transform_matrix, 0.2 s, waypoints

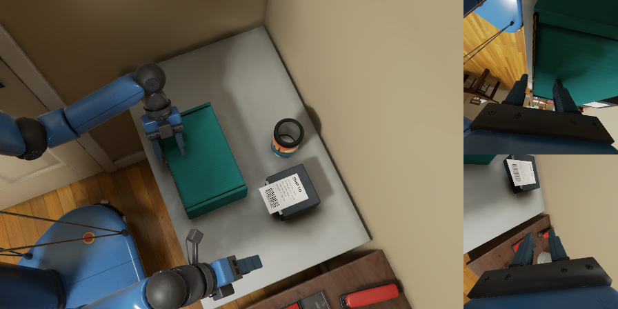R 577 -231 264, 77 -2 -64, 64 -2 77, 32. L 501 125 126, -8 -59 -81, 100 -3 -8, 51. Base. Camera 506 -292 1301, 12 29 -95, 93 -37 0
right matrix: 0.031 0.640 0.767 0.577 1.000 -0.019 -0.025 -0.231 -0.002 0.768 -0.641 0.264; gripper: 0.032
left matrix: -0.023 0.997 -0.080 0.501 0.809 -0.028 -0.587 0.125 -0.588 -0.078 -0.805 0.126; gripper: 0.051
base: 0.000 0.000 0.000

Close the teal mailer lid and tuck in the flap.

right matrix: 0.031 0.641 0.767 0.578 1.000 -0.018 -0.025 -0.231 -0.002 0.767 -0.641 0.264
left matrix: -0.035 0.996 -0.082 0.501 0.810 -0.019 -0.585 0.125 -0.585 -0.087 -0.807 0.137
